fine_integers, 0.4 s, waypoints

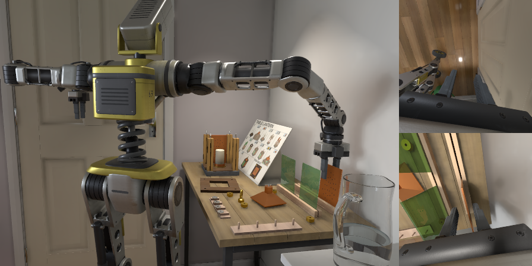R 204 -670 908, 0 0 -100, 43 -90 0, 32. L 297 455 1071, 0 0 -100, 99 13 0, 39. Base. Camera -884 -468 1199, 96 26 -14, 26 -97 2
20362,-67043,90809,-30630,-6883,-37,3215,29705,45474,107073,20661,23643,12,3866,0,0,0

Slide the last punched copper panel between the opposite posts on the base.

20363,-67045,90815,-30638,-6893,-48,14,29698,45480,107073,20659,23642,16,3866,0,-1,-2
